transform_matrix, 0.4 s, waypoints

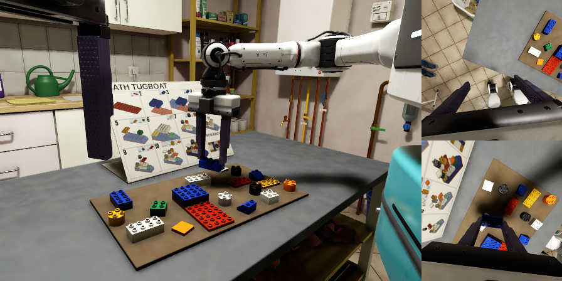R 446 -407 87, 0 0 -100, -97 23 0, 57. L 430 99 234, 0 0 -100, 0 -100 0, 128. Base. Camera 236 251 318, 30 -92 -26, -95 -32 3
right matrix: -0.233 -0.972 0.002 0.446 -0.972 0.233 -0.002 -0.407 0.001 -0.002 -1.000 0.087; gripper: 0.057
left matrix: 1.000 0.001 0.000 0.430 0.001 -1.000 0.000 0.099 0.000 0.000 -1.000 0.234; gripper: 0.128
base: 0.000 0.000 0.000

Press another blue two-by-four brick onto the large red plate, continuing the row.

right matrix: 0.387 -0.922 -0.004 0.431 -0.922 -0.387 -0.003 -0.327 0.001 0.004 -1.000 0.104; gripper: 0.047
left matrix: 1.000 0.001 0.000 0.429 0.001 -1.000 -0.001 0.099 0.000 0.001 -1.000 0.234
